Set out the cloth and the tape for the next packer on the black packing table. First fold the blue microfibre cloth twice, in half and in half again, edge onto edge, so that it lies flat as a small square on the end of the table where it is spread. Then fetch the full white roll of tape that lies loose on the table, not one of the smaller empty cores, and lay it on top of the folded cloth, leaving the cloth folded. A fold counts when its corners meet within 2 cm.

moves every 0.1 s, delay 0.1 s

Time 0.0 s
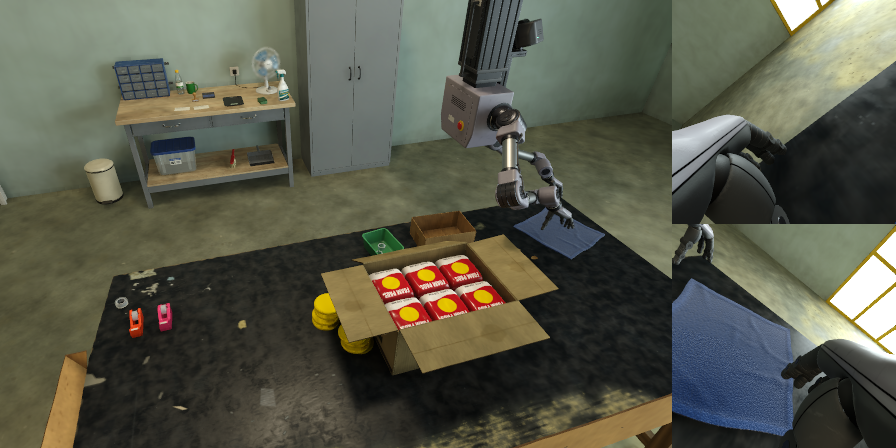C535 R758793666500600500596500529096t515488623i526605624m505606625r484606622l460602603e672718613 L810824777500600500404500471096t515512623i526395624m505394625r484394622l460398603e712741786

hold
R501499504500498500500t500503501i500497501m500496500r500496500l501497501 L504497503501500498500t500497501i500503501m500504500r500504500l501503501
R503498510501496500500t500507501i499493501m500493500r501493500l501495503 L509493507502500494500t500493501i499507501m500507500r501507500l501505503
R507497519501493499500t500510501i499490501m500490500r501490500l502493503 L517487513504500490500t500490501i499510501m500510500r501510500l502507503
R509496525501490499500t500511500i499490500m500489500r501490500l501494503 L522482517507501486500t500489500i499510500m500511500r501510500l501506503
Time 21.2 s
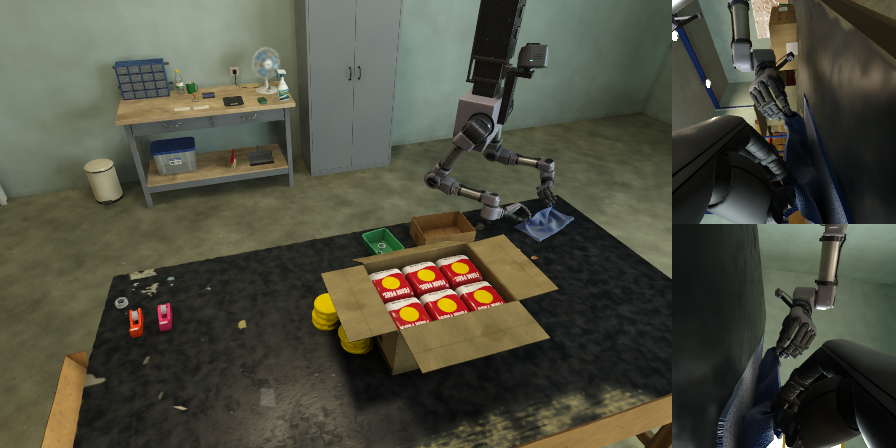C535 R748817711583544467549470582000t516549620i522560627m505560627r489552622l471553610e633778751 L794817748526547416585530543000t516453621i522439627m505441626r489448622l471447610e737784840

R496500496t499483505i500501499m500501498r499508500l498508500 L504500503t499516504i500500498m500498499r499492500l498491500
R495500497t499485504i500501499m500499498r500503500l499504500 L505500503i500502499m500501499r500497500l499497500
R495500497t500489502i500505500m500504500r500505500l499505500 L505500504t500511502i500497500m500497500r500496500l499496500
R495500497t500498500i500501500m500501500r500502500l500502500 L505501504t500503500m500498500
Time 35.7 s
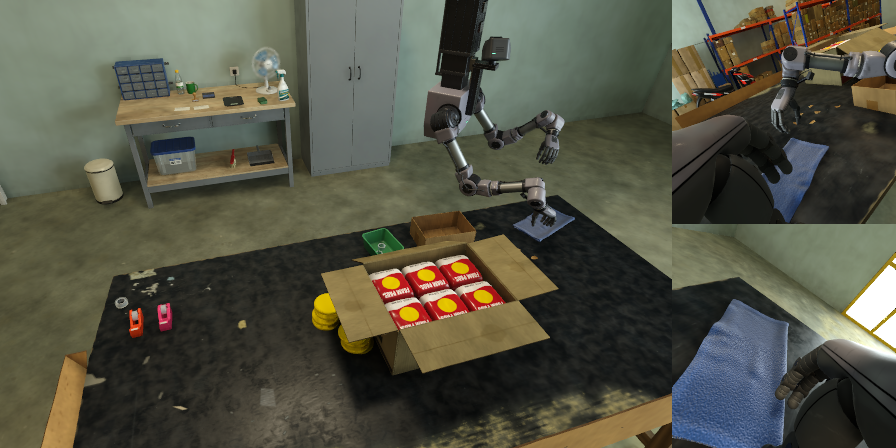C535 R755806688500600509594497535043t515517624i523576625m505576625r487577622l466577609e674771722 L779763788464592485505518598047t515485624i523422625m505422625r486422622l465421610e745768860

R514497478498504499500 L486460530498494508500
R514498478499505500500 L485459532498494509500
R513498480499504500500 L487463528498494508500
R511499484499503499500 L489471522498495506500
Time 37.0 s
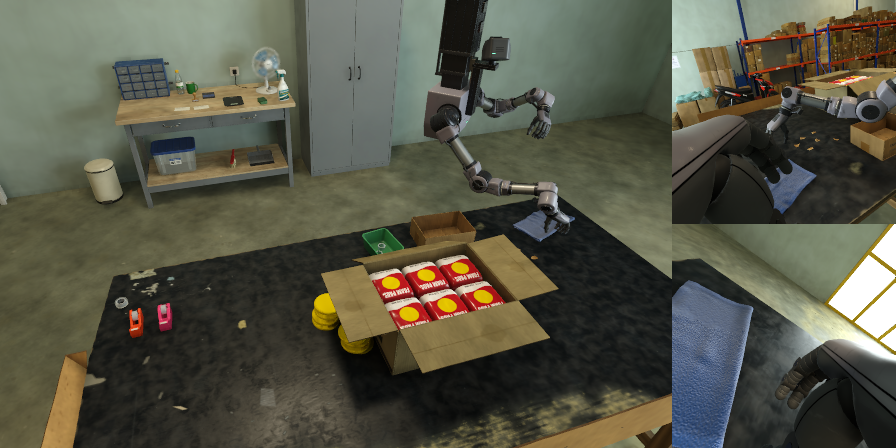C535 R764805675502600507596497527043t515517624i523576625m505576625r487577622l466577609e681763716 L770740805453585477490521597048t515485624i523422625m505422625r486422622l465421610e748741899

B496504524
B493507542
B491509557
B490511565
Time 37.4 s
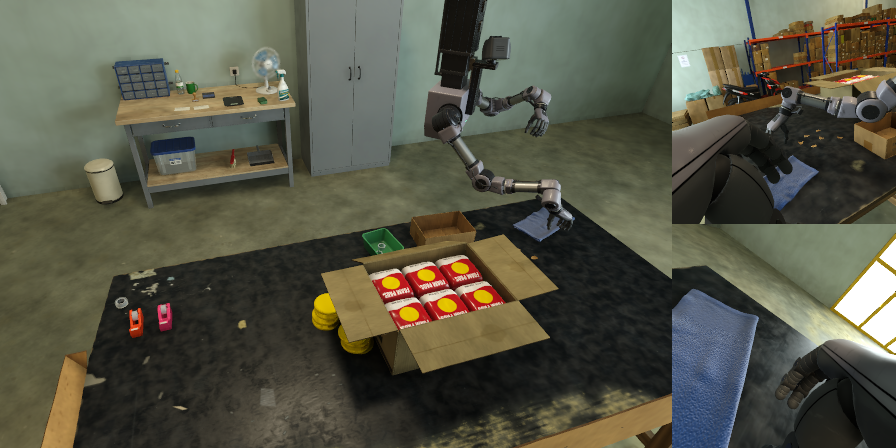C535 R776805691501600507593497537043t515517624i523576625m505576625r487577622l466577609e689763723 L768740821456585472479521596048t515485624i523422625m505422625r486422622l465421610e737741912

B489511570
B489511566
B490510561
B492508549
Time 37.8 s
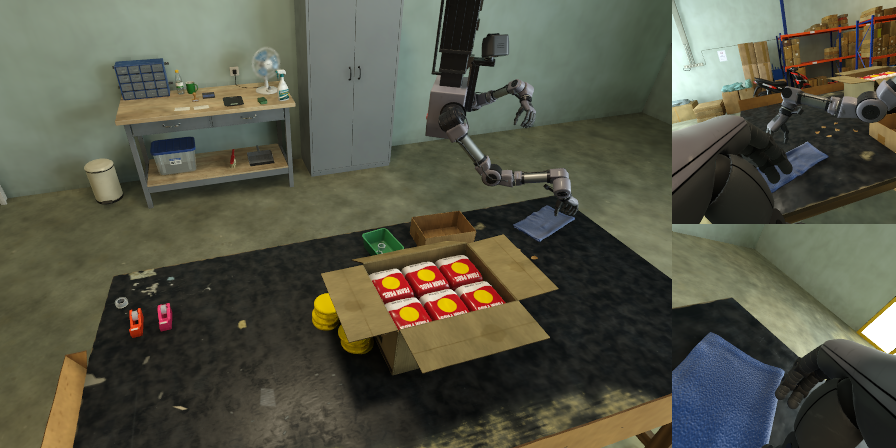C535 R793805719500600507585497553043t515517624i523576625m505576625r487577622l466577609e703763737 L762740846462585464463521591048t515485624i523422625m505422625r486422622l465421610e713741932

B494505534
B497502514
hold
L501500499
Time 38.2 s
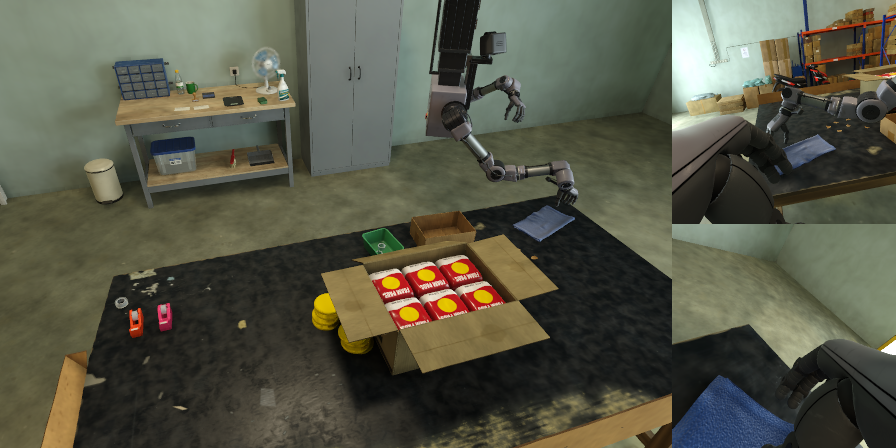C535 R799805734499600507580497560043t515517624i523576625m505576625r487577622l466577609e707763743 L758740858465585461456521587048t515485624i523422625m505422625r486422622l465421610e705741938

hold
hold
hold
R502512504
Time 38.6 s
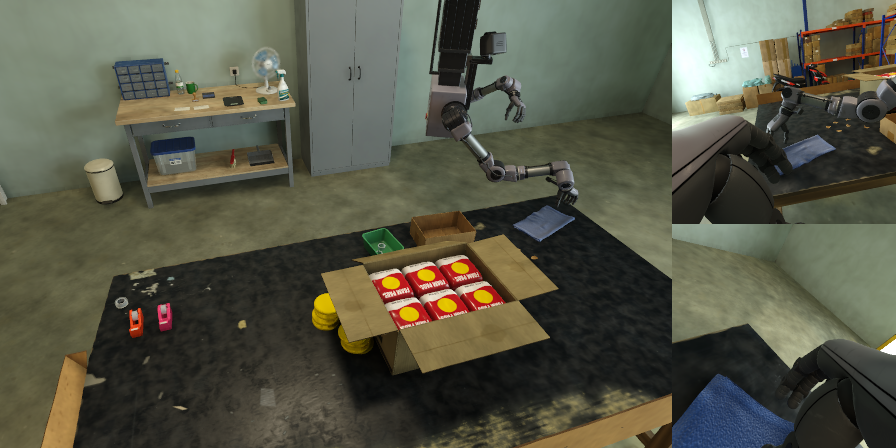C535 R799805733499600507580497559043t515517624i523576625m505576625r487577622l466577609e706763742 L758740857465585462456521587048t515485624i523422625m505422625r486422622l465421610e705742937

R504525508
R504535510500500499500
R503536508
R501532505
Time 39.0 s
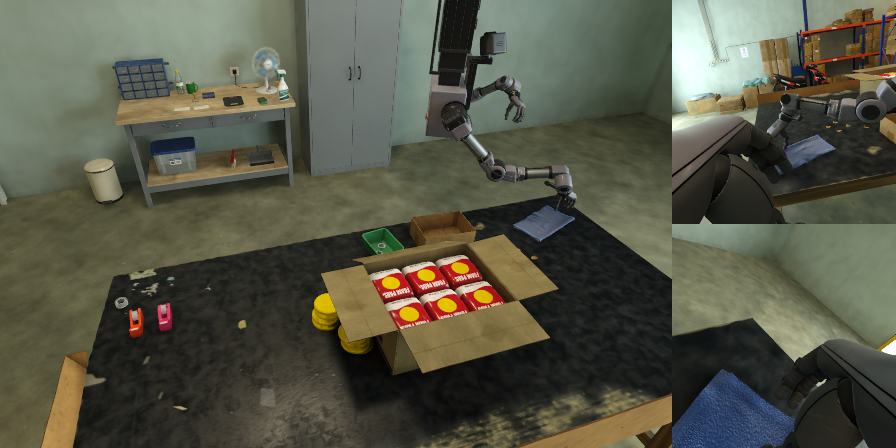C535 R800815736500600507580496559043t515517624i523576625m505576625r487577622l466577609e708763745 L758740858465585462456521587048t515485624i523422625m505422625r486422622l465421610e705742937

R501524502
R501511500
hold
R500500500
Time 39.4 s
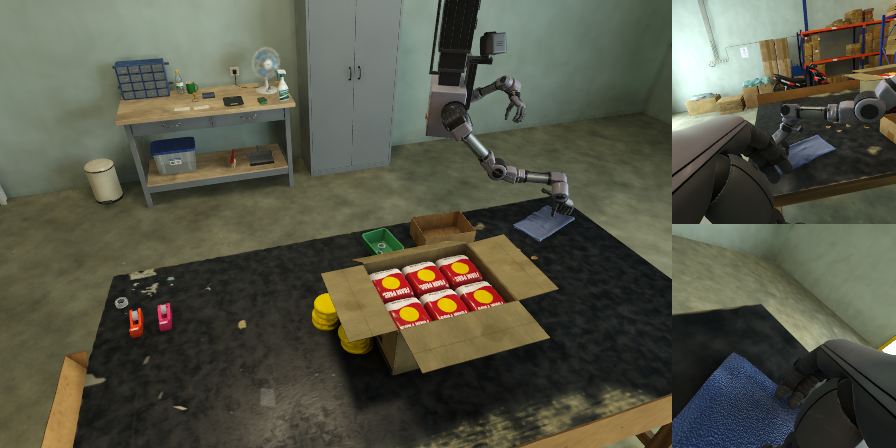C535 R800824737500600507580496559043t515517624i523576625m505576625r487577622l466577609e709762745 L758740857465585461456521587048t515485624i523422625m505422625r486422622l465421610e705742937

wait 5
R499501500
hold
hold
Rt501499501
